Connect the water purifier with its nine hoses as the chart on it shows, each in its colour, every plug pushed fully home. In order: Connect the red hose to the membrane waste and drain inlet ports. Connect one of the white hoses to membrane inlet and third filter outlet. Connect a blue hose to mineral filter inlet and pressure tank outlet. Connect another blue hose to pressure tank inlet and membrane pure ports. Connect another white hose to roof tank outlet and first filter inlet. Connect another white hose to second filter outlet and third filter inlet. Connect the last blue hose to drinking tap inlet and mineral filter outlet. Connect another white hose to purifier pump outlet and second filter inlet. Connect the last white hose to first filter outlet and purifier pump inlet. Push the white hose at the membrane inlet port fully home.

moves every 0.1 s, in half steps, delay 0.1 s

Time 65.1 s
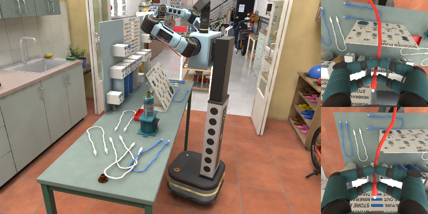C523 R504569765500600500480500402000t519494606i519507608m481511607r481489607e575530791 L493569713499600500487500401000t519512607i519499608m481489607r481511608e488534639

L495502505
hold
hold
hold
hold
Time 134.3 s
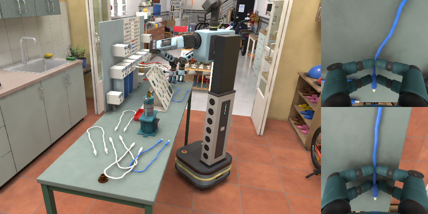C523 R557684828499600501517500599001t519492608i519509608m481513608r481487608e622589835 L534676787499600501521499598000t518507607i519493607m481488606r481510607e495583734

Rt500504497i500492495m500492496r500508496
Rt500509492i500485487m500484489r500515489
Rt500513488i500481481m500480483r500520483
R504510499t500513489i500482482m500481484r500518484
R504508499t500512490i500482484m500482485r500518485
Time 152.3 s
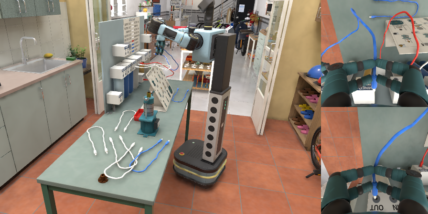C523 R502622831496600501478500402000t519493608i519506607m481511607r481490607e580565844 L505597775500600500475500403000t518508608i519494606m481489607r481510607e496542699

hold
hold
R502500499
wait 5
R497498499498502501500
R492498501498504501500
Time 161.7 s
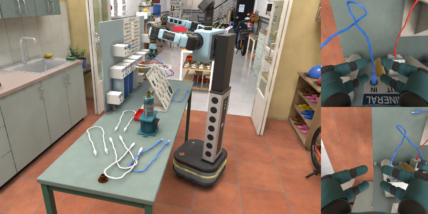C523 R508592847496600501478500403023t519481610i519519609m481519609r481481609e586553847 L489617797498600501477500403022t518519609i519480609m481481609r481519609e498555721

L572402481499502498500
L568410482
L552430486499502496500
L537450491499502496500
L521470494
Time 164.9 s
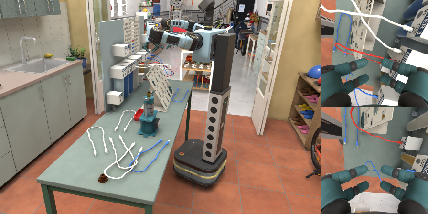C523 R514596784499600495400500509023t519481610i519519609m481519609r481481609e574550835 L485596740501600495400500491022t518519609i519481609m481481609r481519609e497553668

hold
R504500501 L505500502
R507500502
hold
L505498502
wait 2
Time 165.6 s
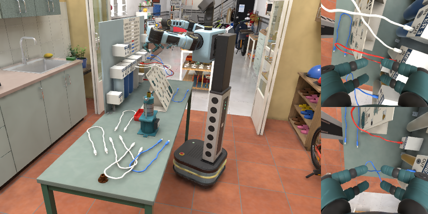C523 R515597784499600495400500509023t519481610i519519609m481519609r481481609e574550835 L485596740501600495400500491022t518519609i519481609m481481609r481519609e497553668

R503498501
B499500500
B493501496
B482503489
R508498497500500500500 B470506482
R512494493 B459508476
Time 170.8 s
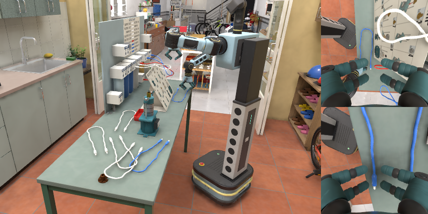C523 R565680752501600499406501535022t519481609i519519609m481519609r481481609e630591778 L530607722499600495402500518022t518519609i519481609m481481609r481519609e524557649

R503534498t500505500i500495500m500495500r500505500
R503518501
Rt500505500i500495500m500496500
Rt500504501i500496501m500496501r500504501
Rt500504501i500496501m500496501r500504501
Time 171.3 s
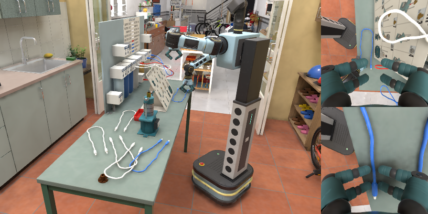C523 R565685752500600499406500535011t519486608i519514608m481514608r481486608e630594774 L531607722499600495402500518022t518519609i519481609m481481609r481519609e524557649

Rt500504501i500496501m500501501r500499501
Rt500504501i500496501
Rt500504501i500496501
Rt500504501m500502502r500498502
Rt500501499i500497498m500497499r500503499
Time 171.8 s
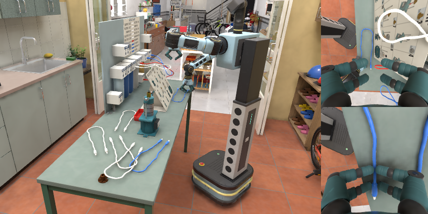C523 R565685752499600499406500535001t519492608i519509608m481513607r481487607e630594774 L531607722499600495402500518022t518519609i519481609m481481609r481519609e524557649

Rt500506495i500488492m500488493r500512493
Rt500511490i500482484m500481485r500518485
Rt500512490i500481483m500481485r500519485
Rr500518485
Ri500483484
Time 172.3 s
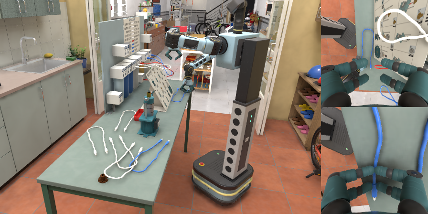C523 R565685752499600499406500535000t519493607i519507606m481510606r481489606e630594774 L531607722499600495402500518022t518519609i519481609m481481609r481519609e524557649

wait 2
R506500501
R509488499
R522474493 L505504507
R535460483 L511508516
R558456472 L519522538
R576458462e530466547 L526536560
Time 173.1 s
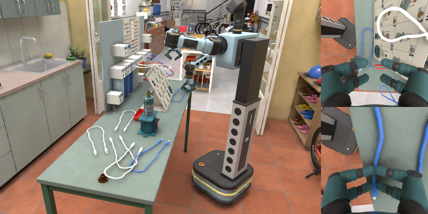C523 R568681750499600499406500535000t519493607i519507607m481510607r481489607e632591780 L531608724500600495402500518022t518519609i519481609m481481609r481519609e524557652

R585466458 L536554587
R584474460 L542568607501502502500
R569482467 L545586615e515522625
R552488477 L544600613e524532624
R531494486 L540614604e530544611
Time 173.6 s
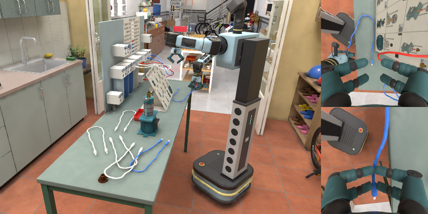C523 R583675743499600499406499535000t519493607i519507606m481510607r481489607e638587787 L537619742500600494402501519022t518519609i519481609m481481609r481519609e525559670

Re505500504 L536622592e536556602
L532628578e539564589
L528626566504500502500e542566575
L522610553e541560564
L518588541
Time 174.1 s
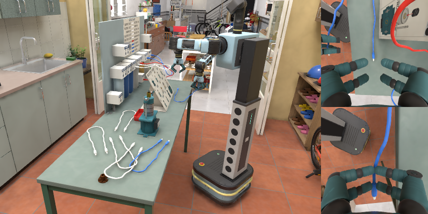C523 R587674741500600499406500535000t519493607i519507607m481510607r481489607e639586788 L544645761500600493402501519022t518519609i519481609m481481609r481519609e532571691

L512560528
L509536516
L505518507
hold
hold
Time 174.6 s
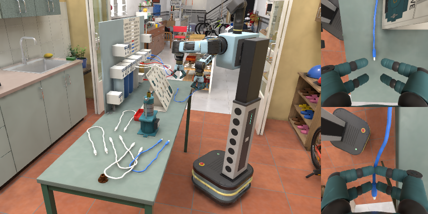C523 R587674741500600499406500535000t519493607i519507607m481510607r481489607e639586788 L546658767499600494402500519022t518519609i519481609m481481609r481519609e538578698

hold
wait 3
R501500497 L502498499
hold
hold
hold
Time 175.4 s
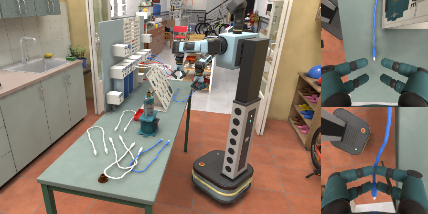C523 R587674741500600499406500535000t519493607i519507607m481510607r481489607e639586787 L546658767499600495402500519022t518519609i519481609m481481609r481519609e538578698

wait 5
Ri500482484
hold
hold
hold
hold
L500512493
L500530486503500501500
L499558474504498499500
L498580465506496498500
L497592463
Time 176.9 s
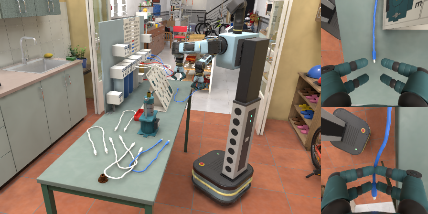C523 R587674741500600499406500535000t519493607i519507607m481510607r481489607e639587787 L546663766499600496402500518022t518519609i519481609m481481609r481519609e537580697

L497592468504498499500e505542487
L500582478e513538498
L501570487503498501500e517534503
L501550494e516528506
L502534499
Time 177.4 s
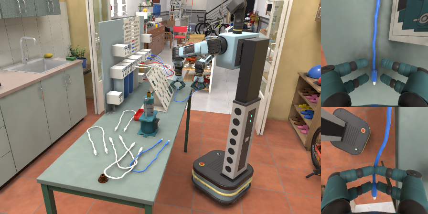C523 R587674741500600499406500535000t519493607i519507607m481510607r481489607e639586787 L545682760500600499401500516022t518519609i519481609m481481609r481519609e538589694

hold
Ri500482483 Lt500495501i500505501m500504501r500496501
R499500503 Lt500496501i500504501
L501512497t500496501i500504501m500504501r500496501
Lt500496501i500504501m500504501r500496501
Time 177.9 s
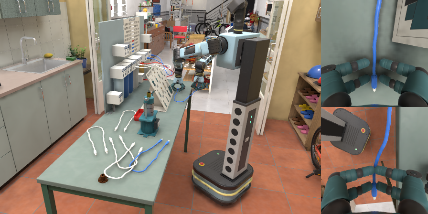C523 R587674741500600499406500535000t519493607i519507607m481510607r481489607e639586787 L545684760500600500401500516014t518515608i519484608m481484608r481516608e540591695

L502512496t500496501i500504501m500504501r500496501
Lt500496501i500504501m500501501r500499501
Lt500496501i500504501m500498501r500502501
Lt500496501i500504501
Lm500498502
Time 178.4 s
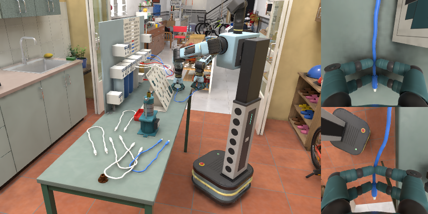C523 R587674741500600499406500535000t519493607i519507607m481510607r481489607e639586787 L545685760500600500401500516002t518508608i519490608m481488607r481513607e540591695

Lt500499500i500503499m500503500r500497500
Lt500494495i500511492m500512493r500488493
Lt500489490i500517484m500518485r500481485
Lt500488490i500518483m500519484r500481484
Lm500518485
Li500517485
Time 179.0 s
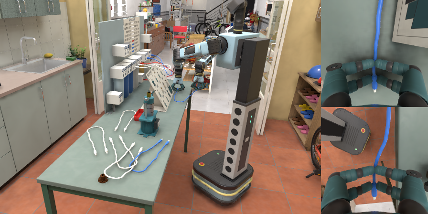C523 R587674741500600499406500535000t519493607i519507607m481510607r481489607e639586787 L545685760500600500401500516000t518507606i519493606m481489606r481511606e540591695

hold
Lr500483486
R502498499 L502500496
R503494501 L503486498
R508482504 L506466498
R517468508 L511444502i500517484r500482485
R526446514e521462527 L520426508
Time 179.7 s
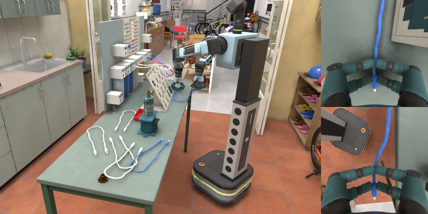C523 R587673742500600499406500535000t519493607i519507608m481510607r481489607e639586788 L546682760500600499401500516000t518507607i519493607m481490607r481511606e539590694

R534432518 L525416512m500518484
R536424521 L530412516
R536428521m500482484 L531412517e495456511
R529442517r500519484 L531418517e498456511
R521458510 L527426515
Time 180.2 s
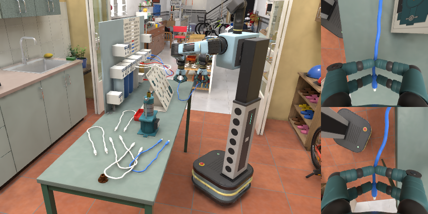C523 R594658746499600499406499535000t519493607i519507608m481510607r481489607e646577795 L551664763499600500401500516000t518507607i519493607m481489607r481511607e536581694

R513476505 L522444511
Rt500512491 L515460507
L509478503
hold
Rt500512490i500482482
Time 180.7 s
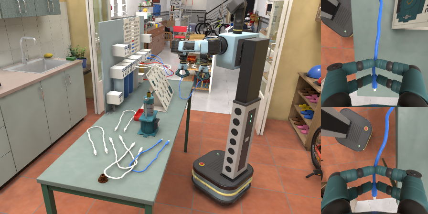C523 R596654747500600499406500535000t519494607i519507608m481510607r481489607e649574797 L554655766500600499401500516000t518507607i519493607m481489607r481511607e535576696

hold
hold
hold
hold
L501500497
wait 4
R499484498500496500500 L494486499500498500500
R497466499500492500500 L488468501500496500500
R494436499500486500500 L481442504500490500500
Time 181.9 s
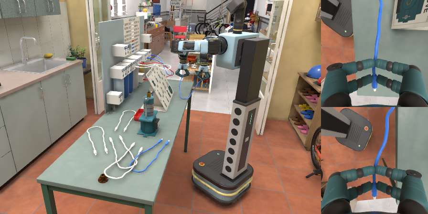C523 R596653747500600499406500534000t519494607i519507608m481510607r481489607e648574797 L554654766500600499401500515000t518507607i519493607m481489607r481511607e535575696

R491410501501480502500 L472418505500486500500
R488380503500472500500e508438504 L461390507500480500500e492476496
R488360511500466500500e512428504 L455370509500474500500e494440492
R493356525502460499500 L463358506500468500500
R502364545502456499500 L478354503500460500500
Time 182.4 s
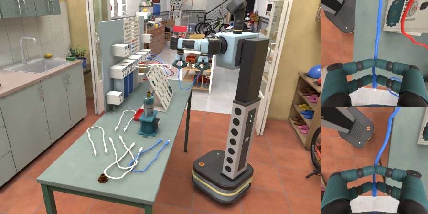C523 R593631748499600499401499517000t519494607i519507608m481510607r481489607e650563798 L546633767500600500400500502000t518507607i519493607m481489607r481511607e533569693

R512384574502450499500 L509360499500448500500
R521400602502446499500 L539366493500436500500e510436500
R530416625504442499500 L567374485498426501500
R536428640504438499500 L587382482498420501500
R539432648504438499500 L590396479500422500500
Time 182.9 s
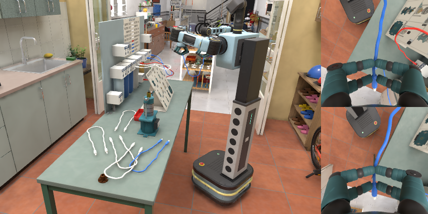C523 R596608767499600500402499478000t519494607i519507608m481510607r481489607e663554801 L551604766500600500408500460000t518507607i519493607m481489607r481511607e534554691

R538434651504436499500e576494508 L581412481500432500500
R538436651506438501500e567488502 L562436484499448498500
R537438647506438501500 L543456488499464498500
R536444633506444501500 L525476490499480498500
R530450615506452501500 L513488494
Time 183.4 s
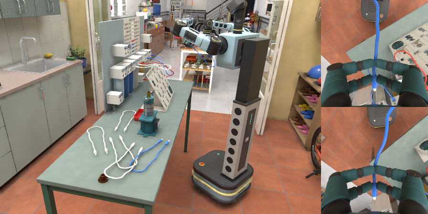C523 R604594799497600501422499437000t519494607i519507608m481510607r481489607e679553803 L565589763499600500433500426000t518507607i519493607m481489607r481511607e537544692

R523462586506464501500
R516474559504476499500 L501498497
R510486532504486499500
hold
hold
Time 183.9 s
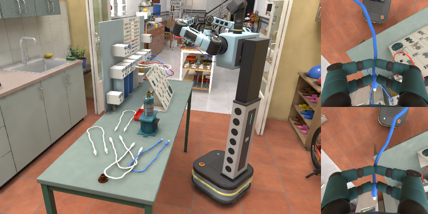C523 R608588815496600502438499421000t519494607i519507608m481510607r481489607e683553803 L566588763500600500434500425000t518507607i519493607m481489607r481511607e538544693

hold
R501498497
hold
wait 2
R499498496i500482482 L499498496i500517484
hold
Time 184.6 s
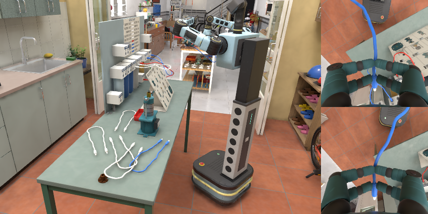C523 R608588815496600503438500421000t519494607i519507608m481510607r481489607e683552803 L566588763500600500434500425000t518507607i519493607m481489607r481511607e538544693

hold
R499498496
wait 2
R501498497
B504500506
B513499517
B523499530
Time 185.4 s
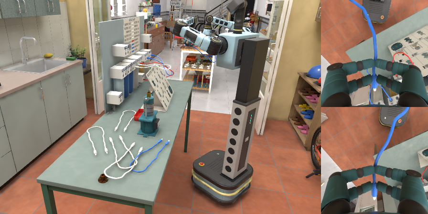C523 R606587815496600503439500420000t519494608i519507608m481510607r481489607e682552804 L565587763499600500435500424000t518507607i519493607m481489607r481511607e537544692

L492504503 B532499541
B539498551
B544498558
B547499562
R503496492500500500500 B549499563
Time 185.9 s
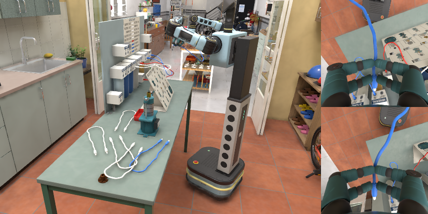C523 R568588821496600502455500411000t519494608i519507608m481510607r481489607e649552821 L538588762500600500450500413000t518507607i519493607m481489607r481511607e526544688

R503496492 B548499562
B544499558
B538499551
B532499542
B523499531
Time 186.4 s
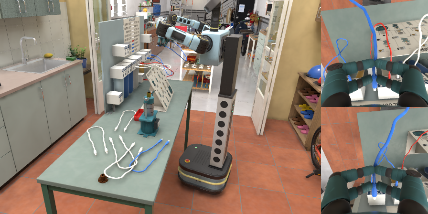C523 R524588818496600501475500403000t519494608i519507608m481510607r481489607e603552836 L507588754500600500470500405000t518507607i519493607m481489607r481511607e511544678

B513499518
hold
hold
hold
hold
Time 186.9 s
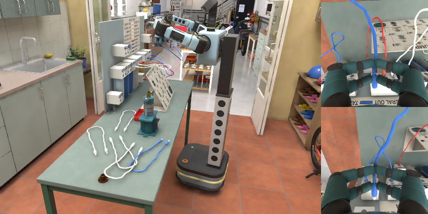C523 R517587815495600501479500402000t519494608i519507608m481510607r481489607e589552838 L502587750500600500474500403000t518507607i519493607m481489607r481511607e507543675

hold
hold
hold
hold
hold
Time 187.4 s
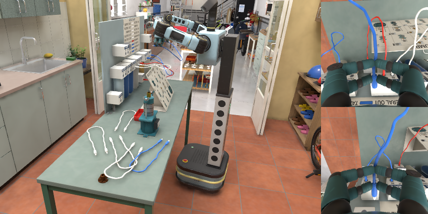C523 R516588816495600501479500402000t519494608i519507608m481510607r481489607e589552838 L501588751500600500474500403000t518507607i519493607m481489607r481511607e507544675

R499512494 L504510497
R493530491 L502522498
R484558484 L501532496
R477580479 L503536495
R468606478 L503536495t500488490
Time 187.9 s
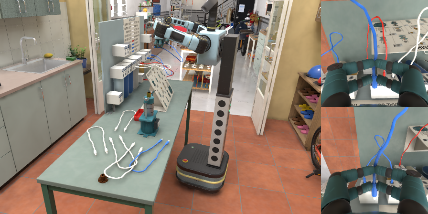C523 R514594814496600501479500402000t519494608i519507607m481510607r481489607e588554838 L502592751500600500474500403000t518507607i519493607m481489607r481511607e507545675

R459620486 L505532495
R450618501e461538484 L503522495500498500500
R444606516
R446582530
R453558537
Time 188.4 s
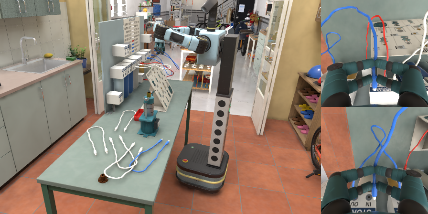C523 R503619815496600501479500402000t519494608i519507607m481510607r481489607e579563834 L502597750500600500475500403000t518507607i519493607m481489607r481511607e506548674

R466534531
R479518521
hold
R499502504
hold
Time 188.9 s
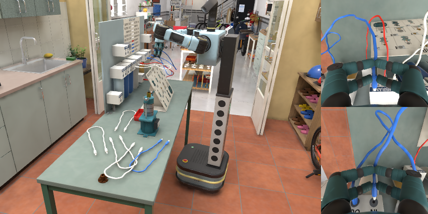C523 R498624819496600501479500402000t519494608i519507607m481510607r481489607e576566832 L502597750500600500475500403000t518507607i519493607m481489607r481511607e506548674

hold
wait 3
R498498500
R494500503500500498500
R488502504499500496500
R480502503
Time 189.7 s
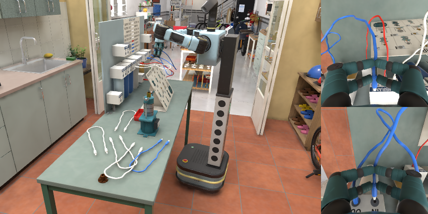C523 R497624820496600501479500402000t519494608i519507607m481510607r481489607e576566832 L502597750500600500475500403000t518507607i519493607m481489607r481511607e506548674

R476500504
R476498504
R478498503
R480498503
R480498503r500519483
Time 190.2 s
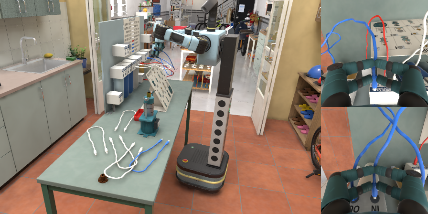C523 R493625821497600501479500402000t519494608i519507607m481510607r481489607e571566828 L503597750500600500475500403000t518507607i519493607m481489607r481511607e506548674

hold
hold
R486500502
R484500502
R484500502
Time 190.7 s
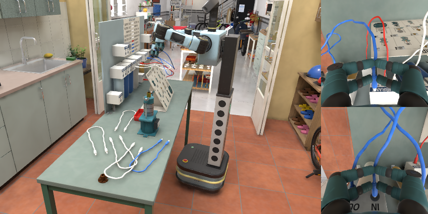C523 R492624821497600501479500402000t519494608i519507607m481510607r481489607e569567826 L503597750499600500475500403000t518507607i519493607m481489607r481511607e506548674

R484500502
R482500503
hold
hold
R486500502
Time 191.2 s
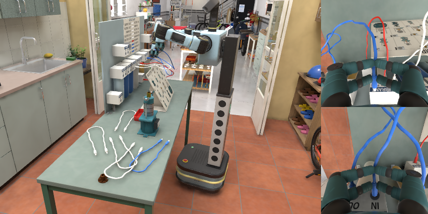C523 R491624821496600501479500402000t519494608i519507607m481510607r481489607e568567826 L503597750499600500475500403000t518507607i519493607m481489607r481511607e506548674

hold
R490500501
hold
hold
hold
R498500500
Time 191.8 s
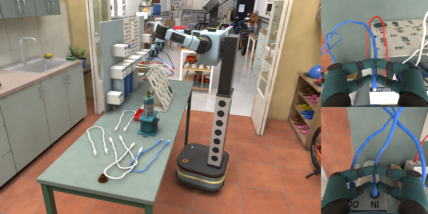C523 R490624821496600501479500402000t519494608i519507607m481510607r481489607e568567825 L503597750499600500475500403000t518507607i519493607m481489607r481511607e506548674

R504500497t500508492i500487488m500486488r500515488
R506500497t500497498i500500497m500497497r500504497
Rt500489501i500511501m500507501r500494501
Rt500488502i500513502m500509502r500492502
R506498497i500514503m500509502r500491502 L502498500
